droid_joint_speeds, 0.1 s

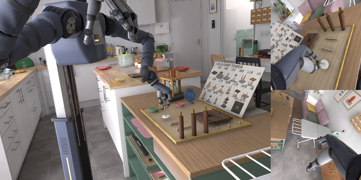R joints -18 70 60 116 81 -98 8, 374 -500 499, 0 0 -100, 100 0 0, 96, tips 15 -12 123, 21 106 124, 4 106 125, -13 107 122, -28 104 102. L joints 63 51 -120 119 1 -58 102, 398 184 98, 0 -1 -100, -99 14 0, 2, tips 15 -33 124, 17 -57 125, 6 -44 68, -10 -40 60, -21 -40 54. Torso joints 874. Base. Camera 564 -992 496, -27 93 -24, 96 25 -9

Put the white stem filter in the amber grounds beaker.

[0.00, -0.01, -0.01, 0.00, -0.01, 0.01, -0.01, 0.00, 0.000, 0.000, 0.000, 0.000, 0.000, 0.000, 0.000, 0.000, 0.000, 0.000, 0.000, 0.000, 0.000, 0.000, 0.000, 0.46, 0.51, -0.19, 0.37, 0.23, 0.03, -0.03, 1.00, 0.000, 0.000, 0.000, 0.000, 0.000, 0.000, 0.000, 0.000, 0.000, 0.000, -0.010, -0.014, 0.000, 0.000, 0.000, 0.004, 0.000, 0.000, 0.00]
